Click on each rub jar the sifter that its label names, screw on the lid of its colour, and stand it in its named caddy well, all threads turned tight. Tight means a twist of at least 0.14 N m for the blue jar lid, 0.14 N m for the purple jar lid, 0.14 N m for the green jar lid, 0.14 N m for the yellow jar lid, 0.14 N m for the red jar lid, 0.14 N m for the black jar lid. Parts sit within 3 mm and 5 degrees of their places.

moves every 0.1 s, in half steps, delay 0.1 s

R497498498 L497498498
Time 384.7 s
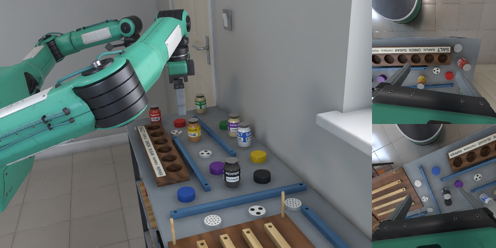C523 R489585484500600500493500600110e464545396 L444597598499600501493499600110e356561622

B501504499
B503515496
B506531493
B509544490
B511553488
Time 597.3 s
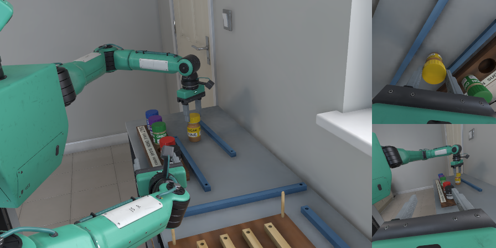C523 R470610460479500598598500521084e434581332 L494637592500600500429500429052e409577627

L497514498501502498500
L498516499500514500500
L498516499498532499500
L498508499500564500500
L498508499503594499500
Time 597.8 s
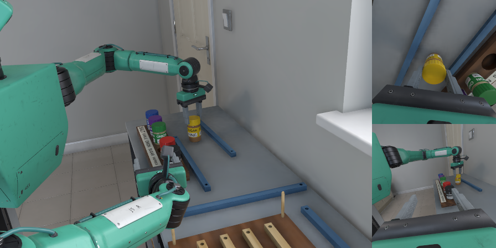C523 R470610459479500598598500521084e434581332 L494640592500600500419500442052e409577627

L498508499502610501500
L497508501502612501500
L497508501502612501500
L497508501502614501500
L497508501502614501500
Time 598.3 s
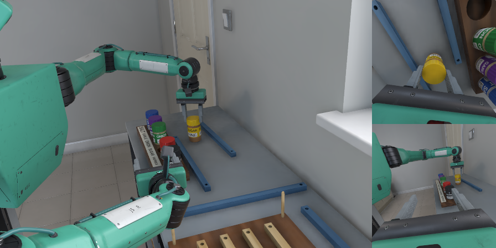C523 R470610459479500598598500521084e434581332 L494640592500600500406500535052e409577627

L497508501502614501500
L496508499502612501500
L496508499502612501500
L496508499502614501500
L497508501502614501500
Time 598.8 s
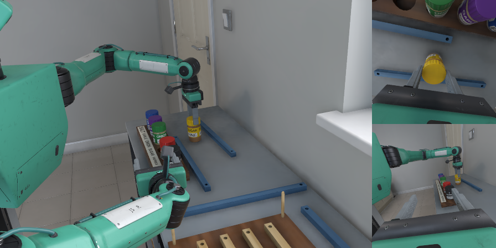C523 R470610459479500598598500521084e434581332 L494640592500600499480501598052e409577627

L497508501502614501500
L496508499504614501500
L496508499504612501500
L497508501502612501500
L497508501502614501500
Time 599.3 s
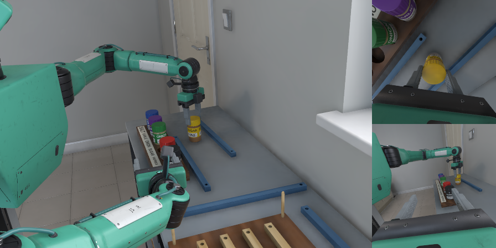C523 R470610459479500598598500521084e434581332 L494640592500600500573500569052e409577627

L497508501503614499500
L497508501503614499500
L497508501503614499500
L497508501503612499500
L497508501503612499500
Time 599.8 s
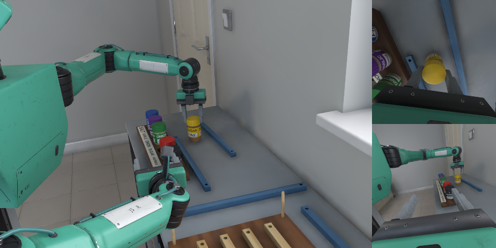C523 R470610459479500598598500521084e434581332 L494640592500600500596500474052e409577627

L497508501503614499500
L497508501503614499500
L497508501502614501500
L497508501502610501500
L497508501502596501500
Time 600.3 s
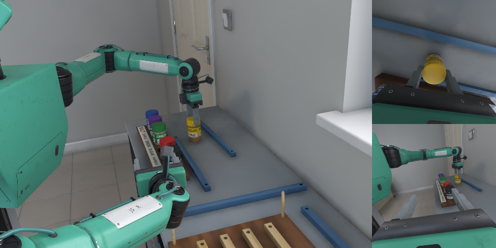C523 R470610459479500598598500521084e434581332 L494640592500600500529500404052e410577627

L497508501503574499500
L497506501503542499500
L497506501503516499500
hold
hold
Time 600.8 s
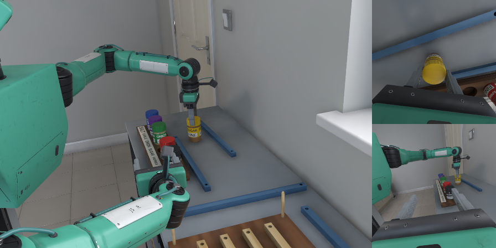C523 R470610459479500598598500521084e434581332 L494640592500600500485500401052e410577627

L497498501
L496490499
L494476491500490500500
L493458478500478500500
L489434456501458498500
L484412435501436498500
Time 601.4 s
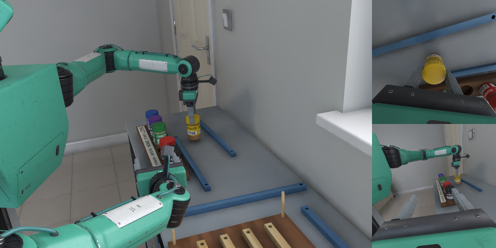C523 R470610460479500598598500521084e434581332 L493636590500600500492500400052e409577627

L481400419498416499500
L476398408498404499500
R505498511 L476398401498398499500
R515498525500496500500 L474398400500396500500
R529500549500492500500 L476410401498396499500
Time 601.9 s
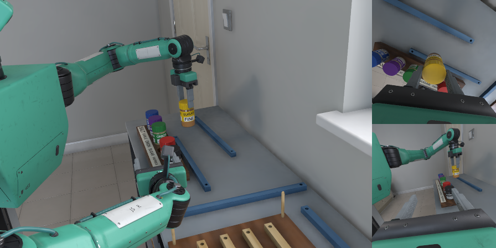C523 R470610460479500598598500521084e435581333 L488612569501600501562500422052e418576625

R542500573500488500500e570506578 L476426401498396499500e576478467
R546498599500486500500e582506603 L474454400498396499500
R541498616500486500500e580508616 L474476400498396499500
R527498626500488500500e571512622 L473494401498396499500
R512498630500492500500e560512621 L475498403498400499500
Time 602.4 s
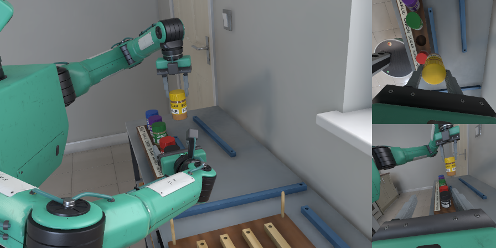C523 R481610481468500595595500532084e452582354 L483597544501600501600499504052e437572617

R492498631501494498500e546512612 L476498411498410499500
R477498628e537518608 L480498423497422501500
R469498615500498500500e526514593 L486498447497444501500
R465498597e517514577 L489496466498466499500
R471498567e510512553 L493496483498484499500
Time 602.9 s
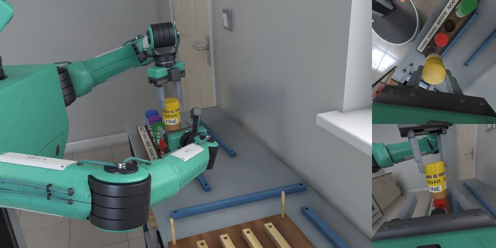C523 R480610515462500593593500538084e464585383 L478597524500600501571499571052e451568607

R479498541e504508529 L496496492500494500500
R489498516e503502517
hold
hold
hold
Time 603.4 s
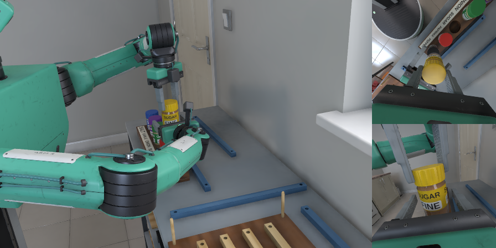C523 R476610525462500593593500538084e465587391 L478597522500600501565500576052e453568605

hold
hold
L496498499
hold
R498498499
L498496499
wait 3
R499498497500500500463
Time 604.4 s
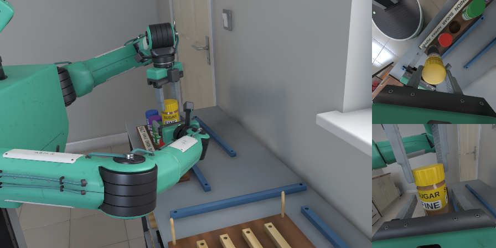C523 R476610525462500593593500538084e465587391 L477597522500600501565500576052e452568606

R501498496
hold
L497496498500504500500
L497496498500524500500
R498498496501500498494 L497496498500548500500
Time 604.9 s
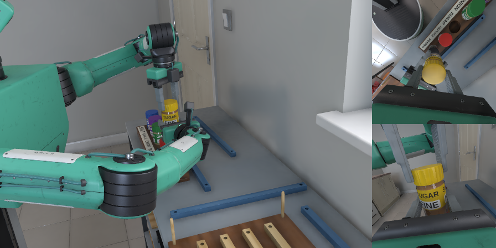C523 R476610525462500593593501538052e465586391 L477597522500600500567500574052e452568606

L498498499500578500500
L498498499502600501500
L497498501502610501500e504510498
L496496499502612501500
L496496499502614501500
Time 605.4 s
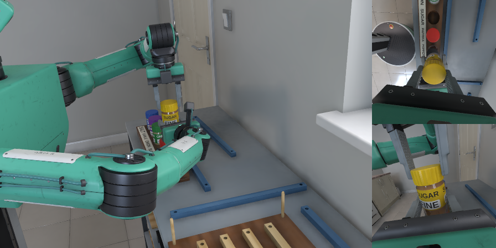C523 R476610525462500593593500538052e465586390 L477597522500600500600500503052e453570605

L498498499502614501500e504508498
L498498499502614501500e497488501
L498496499502612501500
R497496498 L496496499502614501500e500498500
L497498501502614501500
